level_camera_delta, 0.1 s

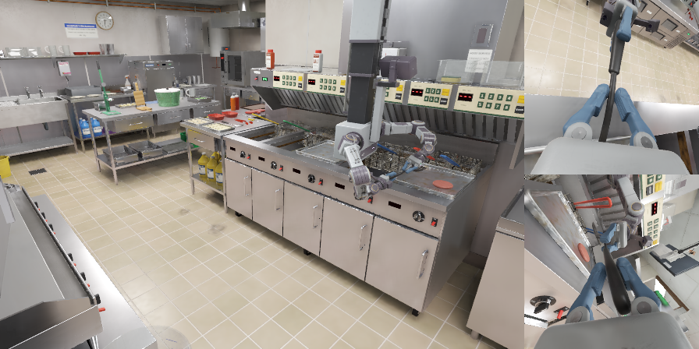R 740 705 1690, 82 -23 53, -15 -97 -18, 14. L 835 691 1749, -74 59 -32, -54 -24 81, 8. Base. Camera 1117, 0 38 93, 100 0 0

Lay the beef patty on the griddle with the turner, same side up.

R500500500500500500486 L500500500500500500518 B500500500
